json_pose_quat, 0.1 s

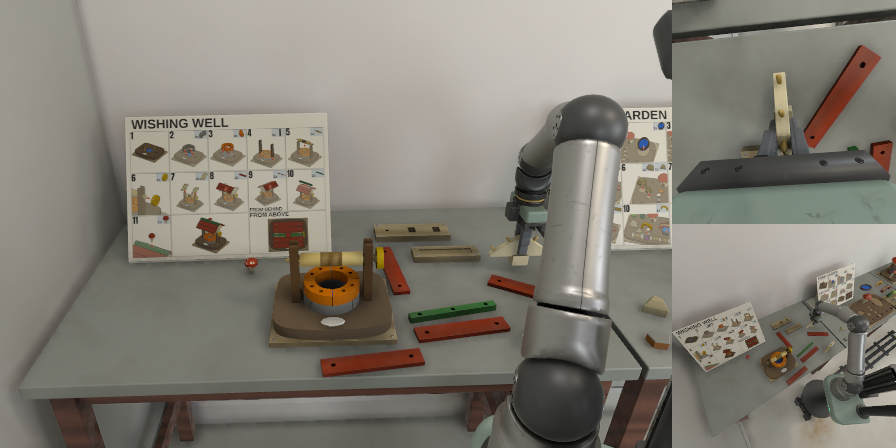R 164 -554 964, 0 0 -100, -48 88 0, 15. Camera 71 585 1611, 40 -78 -48, -89 -45 -1
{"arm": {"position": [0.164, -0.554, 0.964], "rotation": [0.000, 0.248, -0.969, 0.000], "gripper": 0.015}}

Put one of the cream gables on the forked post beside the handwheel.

{"arm": {"position": [0.167, -0.551, 0.966], "rotation": [0.000, 0.257, -0.966, 0.000], "gripper": 0.006}}
